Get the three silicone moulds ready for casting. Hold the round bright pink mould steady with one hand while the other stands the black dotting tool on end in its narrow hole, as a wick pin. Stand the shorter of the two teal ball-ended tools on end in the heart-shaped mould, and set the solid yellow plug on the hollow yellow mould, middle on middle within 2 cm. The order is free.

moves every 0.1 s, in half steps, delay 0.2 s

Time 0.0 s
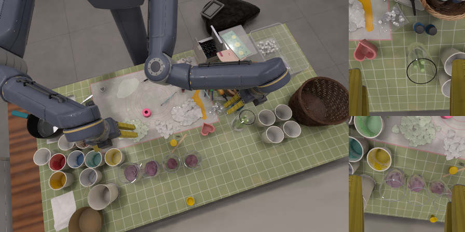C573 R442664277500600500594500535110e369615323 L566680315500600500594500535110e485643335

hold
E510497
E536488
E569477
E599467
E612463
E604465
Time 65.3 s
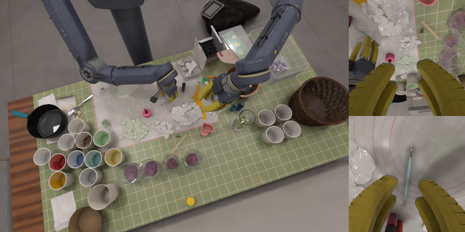C573 R486726344500600500432500573024e403683360 L526671312454588490521500402031e594619394

R500528500
R500522500
R500514500
R500506500
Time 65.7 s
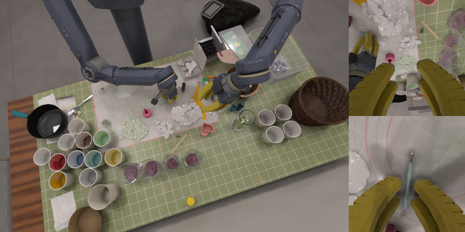C573 R486732344500600500432500573015e403686363 L526671312454588490521500402031e594619394

R500502500
hold
R500500500500500500492
hold
hold
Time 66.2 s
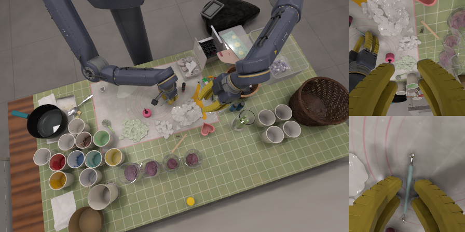C573 R486734344500600500432500573015e403686364 L526671312454588490521500402031e594619394

hold
hold
hold
hold
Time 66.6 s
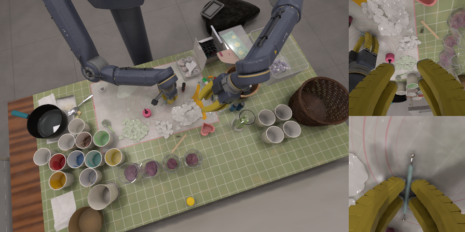C573 R486734344500600500432500573007e403686364 L526671312454588490521500402031e594619394

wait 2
R500502500
R500504500
hold
R499504502
R492504504
R482504509
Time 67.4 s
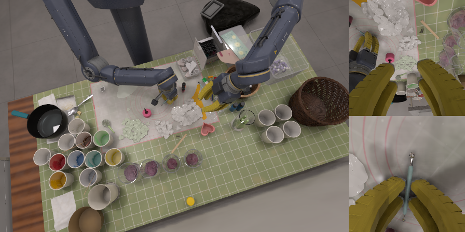C573 R486734344500600500432500573006e403686364 L525670312454588490521500402031e594619394

R470504511
R465504512e466516508
R462504513
R461504515
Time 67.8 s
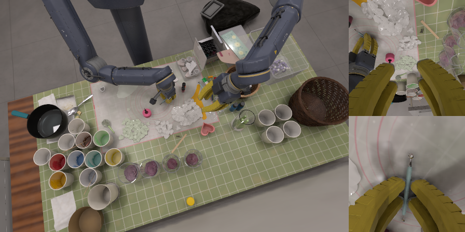C573 R483734346500600500432500573006e398688364 L526670312454588490521500402031e594619394

R461504515
R461504515
R462504513
R462504513
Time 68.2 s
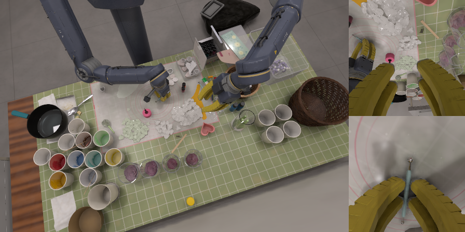C573 R476734348501600500432500573006e392690365 L526671312454588490521500402031e594619394

R464504517
R468504522e472510510
R475504529
R481504535
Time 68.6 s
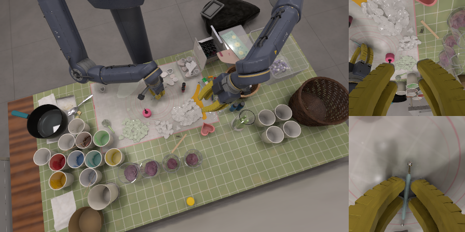C573 R469734351501600500432501573006e385692365 L526671312454588490521500402031e594619394

R486504539
R487504540
R488504543
R488504543e489512517
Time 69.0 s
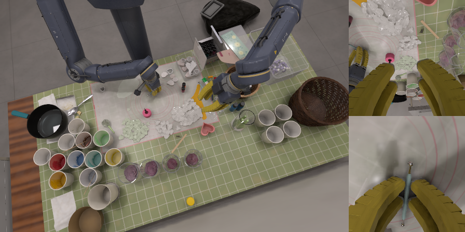C573 R465734358500600500432500573006e381693367 L525671312454588490521500402031e594619394

R489504541
R489504541
R489504541
R488504543
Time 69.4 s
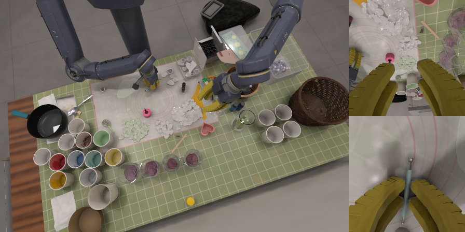C573 R462734366500600499432501573006e378695369 L526670312454588490521500402031e594619394

R488504543
R488504543e492510516
R489504541e493512517
R490504544
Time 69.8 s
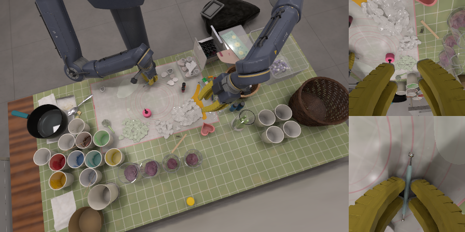C573 R460734373500600500432500573006e376696370 L526671312454588490521500402031e594619394

R488504543
R488504543
R487504540e493498495
R491504535e496490485
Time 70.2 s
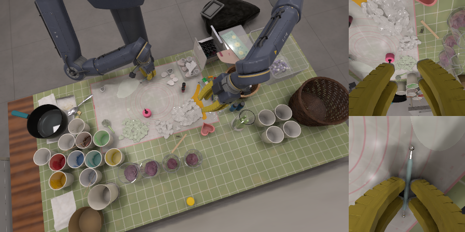C573 R457734381500600499432501573006e374697373 L526671312454588490521500402031e594619394

R493504524e497490486
R498504513
R500504507
hold
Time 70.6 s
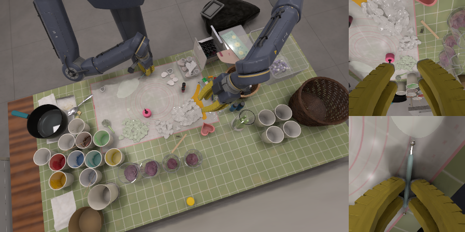C573 R455734388500600500432500573006e373696370 L526671312454588490521500402031e594619394

hold
R494504508
R488504514
R482504519
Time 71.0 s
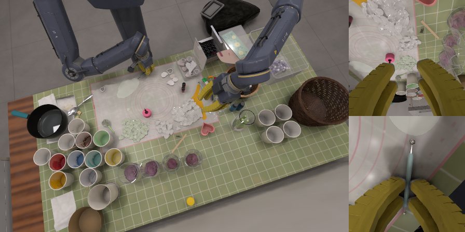C573 R455734388500600500432500573006e373696370 L526671312454588490521500402031e594619394

R480504523
R477504523500496500500
R478504521502492501500
R482504516502480501500
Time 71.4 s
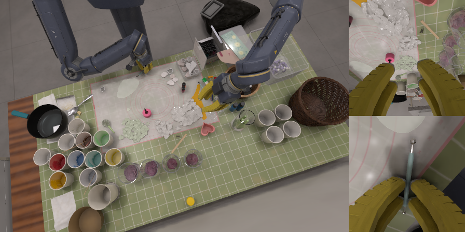C573 R452734392500600500432500573006e371696371 L526671312454588490521500402031e594619394

R484504513502470501500e487504508
R486504510500464500500e489506509
R486504510500462500500e488504507
R487504508500460500500e488502504
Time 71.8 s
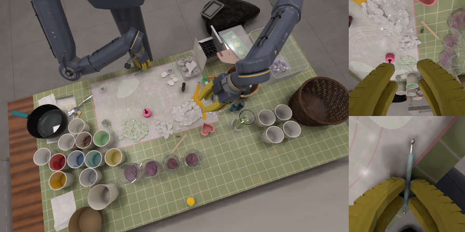C573 R448734396500600500423500564006e368697372 L526671312454588490521500402031e594619394

R486504507502460501500e488502504
R484504506502460501500e486500503
R484504506502460501500e486500503
R483504503500460500500e486500503
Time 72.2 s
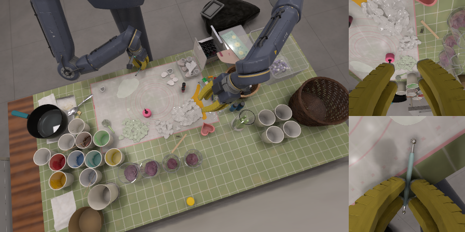C573 R446734397501600500409500541006e366697373 L526671312454588490521500402031e594619394

R483504503499462502500e484500502
R483504500499462502500e484498502
R484502499500460500500e483498500
R483502496500460500500e482498502
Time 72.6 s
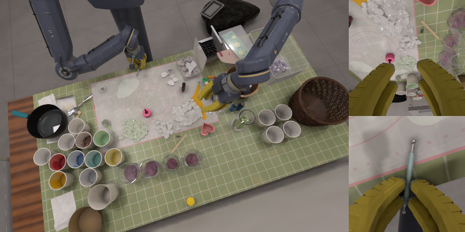C573 R443734398500600500401500514006e363697373 L526671312454588490521500402031e594619394

R483502496500462500500e483498500
R485502494500464500500e484498499
R487502494500468500500e487496498
R492504494500478500500e490498500
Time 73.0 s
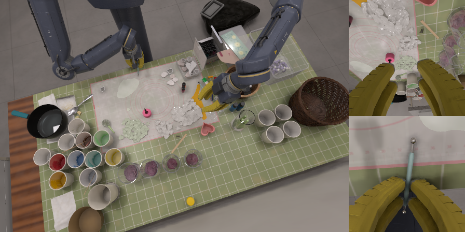C573 R440734399500600500401500487006e360696373 L526671312454588490521500402031e594619394

R495502497500488500500e494500501
Re499500502
hold
hold
